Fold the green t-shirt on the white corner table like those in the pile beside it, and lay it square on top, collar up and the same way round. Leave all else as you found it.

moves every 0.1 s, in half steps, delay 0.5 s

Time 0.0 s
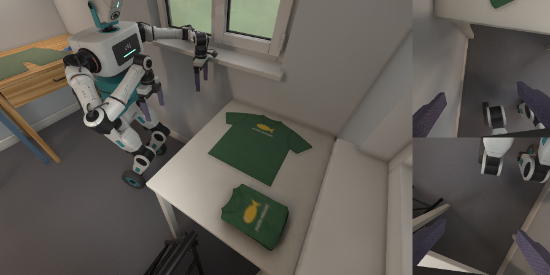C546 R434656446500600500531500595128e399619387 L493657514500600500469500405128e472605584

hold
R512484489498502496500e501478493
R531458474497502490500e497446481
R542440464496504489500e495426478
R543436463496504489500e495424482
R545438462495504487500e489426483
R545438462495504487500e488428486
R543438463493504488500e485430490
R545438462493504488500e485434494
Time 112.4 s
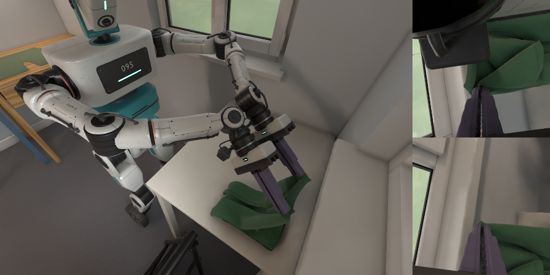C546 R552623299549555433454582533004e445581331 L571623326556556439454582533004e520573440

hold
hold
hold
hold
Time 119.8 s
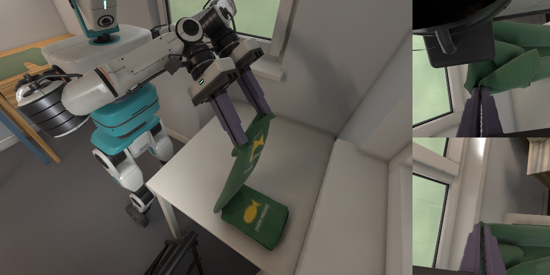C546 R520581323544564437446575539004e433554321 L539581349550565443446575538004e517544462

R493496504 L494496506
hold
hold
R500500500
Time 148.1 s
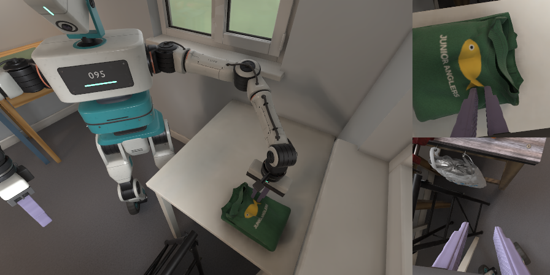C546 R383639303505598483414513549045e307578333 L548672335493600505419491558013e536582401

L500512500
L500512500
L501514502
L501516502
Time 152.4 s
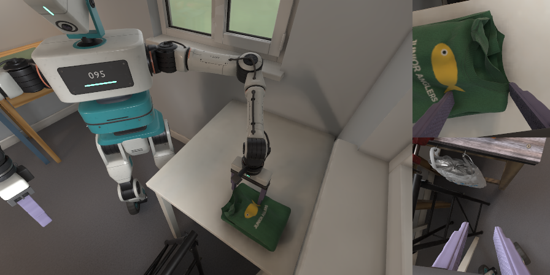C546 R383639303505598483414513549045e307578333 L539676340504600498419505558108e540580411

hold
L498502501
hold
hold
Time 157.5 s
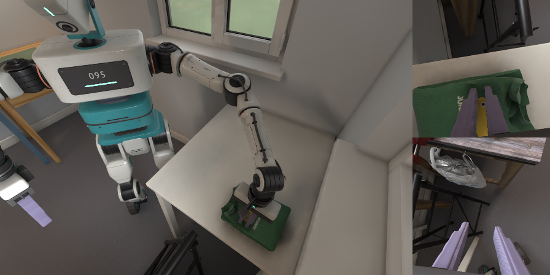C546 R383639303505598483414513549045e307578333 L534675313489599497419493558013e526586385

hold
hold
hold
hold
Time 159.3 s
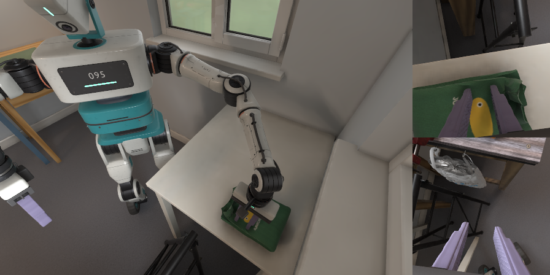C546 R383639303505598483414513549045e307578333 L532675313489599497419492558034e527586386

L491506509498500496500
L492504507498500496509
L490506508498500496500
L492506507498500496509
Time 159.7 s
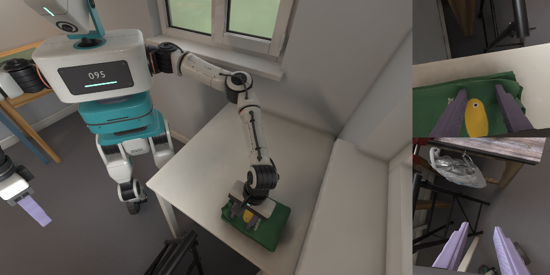C546 R383639303505598483414513549045e307578333 L530675315492600495418496558060e529585389

L490506508498500496500
L493506508496500497509
L491506509
L493506508499500498510
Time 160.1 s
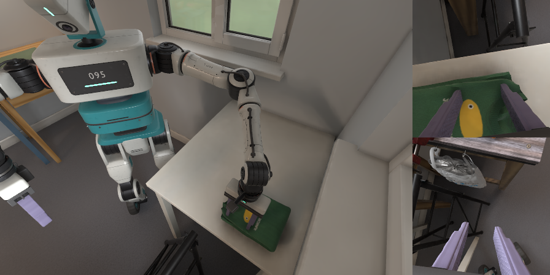C546 R383639303505598483414513549045e307578333 L528675316495600493418500558077e531584391

L490506508
L492504507502500499509
L490506508
L492504507500500500508
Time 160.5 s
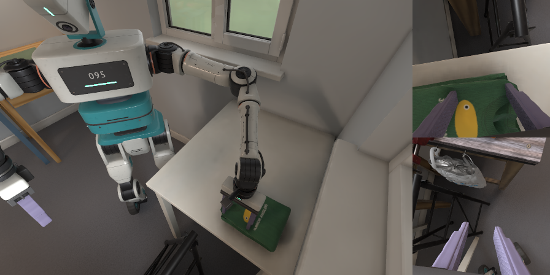C546 R383639303505598483414513549045e307578333 L527675317497600491418503558087e532583394

L491504509
L493502508501500502505
L490504508
L492504507
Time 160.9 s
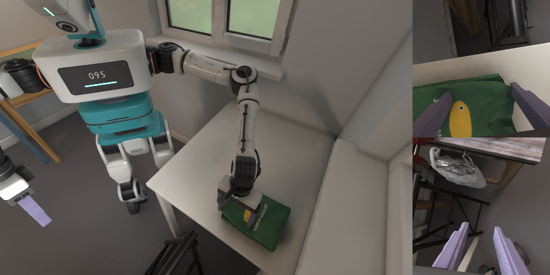C546 R383639303505598483414513549045e307578333 L525676319498600491418504558113e533583395

L494504506
hold
hold
hold
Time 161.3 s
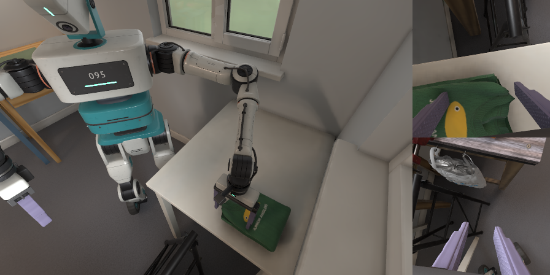C546 R383639303505598483414513549045e307578333 L523676320498600490419504558119e533583396

L497486504
L498472505
L501460502e504478503
L504456503503502501510
L506454506502502499500
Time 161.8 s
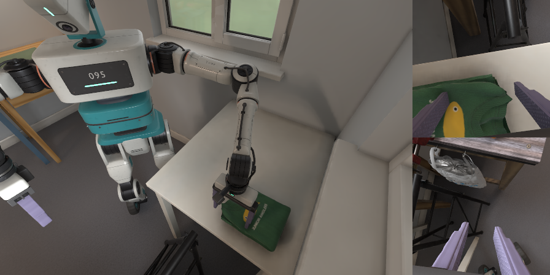C546 R383639303505598483414513549045e307578333 L523676320498600490419504558119e534583396

L512454509500500496500
L519452515499498494500
L525454521499500494500
L531458524499500494500
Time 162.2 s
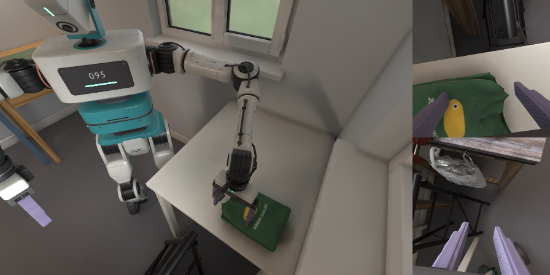C546 R383639303505598483414513549045e307578333 L523668321498600491419503558118e534579398

L538460527499500494500
L540466531500500496500
L539470529498500496500
L538478527498500496500
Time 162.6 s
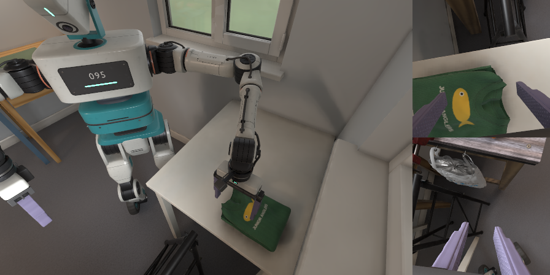C546 R383639303505598483414513549045e307578333 L526659323501600490419507558128e537575403

L531482524500500496500e505490527
L517490514
L505498504
hold
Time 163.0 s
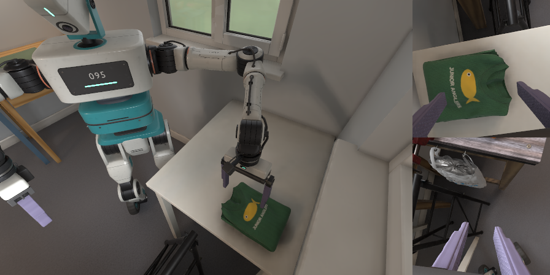C546 R383639303505598483414513549045e307578333 L535651329505599489419511558128e539573412

hold
R500500500500500500540 L497496520496500497500
R500500500500500500540 L494494540494502497500
R501498502500500500540 L493490554493502495500
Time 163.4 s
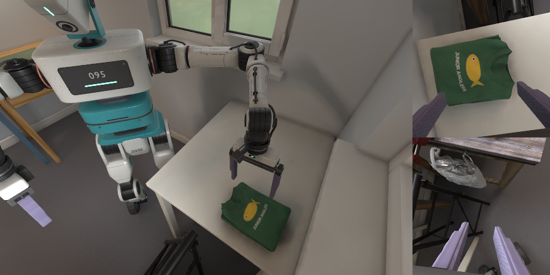C546 R383639303505598483414513549045e307578333 L540647333508599488420513558128e540572416

R500500500500500500540 L492490564492502493500
R500500500500500500540 L491490571491502491500
R500500500500500500540 L490488574491502491500
R500500500500500500539 L488488575489502492500
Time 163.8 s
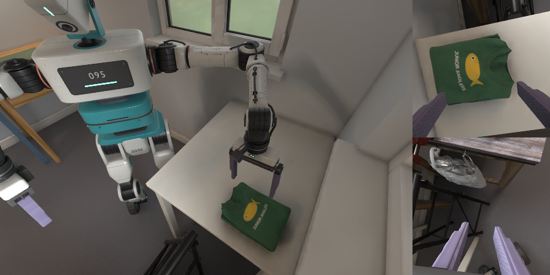C546 R383639303505598483414513549045e307578333 L540647336509599487420515558128e541573422

L489490576489504492500
L490490574492504493500
L491492567493502492500e467532586
L492492557494502494500e465536574
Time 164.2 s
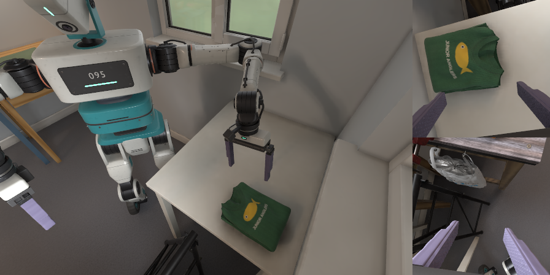C546 R383639303505598483414513549110e307578333 L538644353515596478422525558128e542577441

L493494545495502496500
L496498525
L499500507500500500500
hold
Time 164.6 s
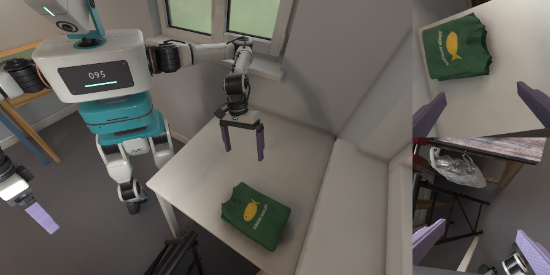C546 R383639303505598483414513549128e307578333 L536642367520594471425534557128e536584463

hold
hold
hold
hold
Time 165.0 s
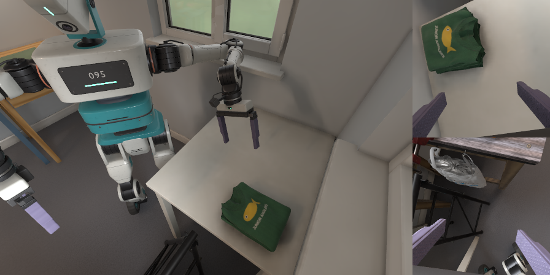C546 R383639303505598483414513549128e307578333 L535641375522592467427538557128e531588471

hold
hold
hold
hold
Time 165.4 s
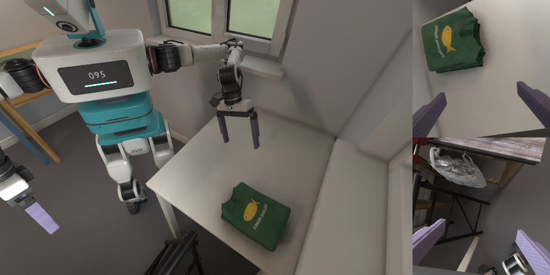C546 R383639303505598483414513549128e307578333 L535641375522592467427538557128e531588471

hold
hold
hold
hold
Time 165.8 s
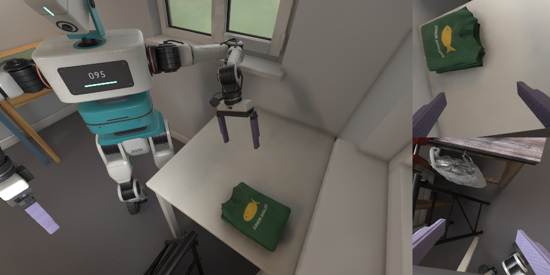C546 R383639303505598483414513549128e307578333 L535641375522592467427538557128e531587471

hold
hold
hold
hold
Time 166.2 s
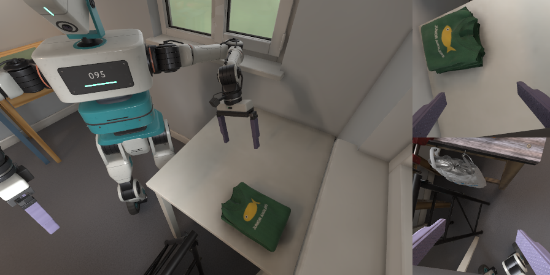C546 R383639303505598483414513549128e307578333 L535641375522592467427538557128e531587471

done
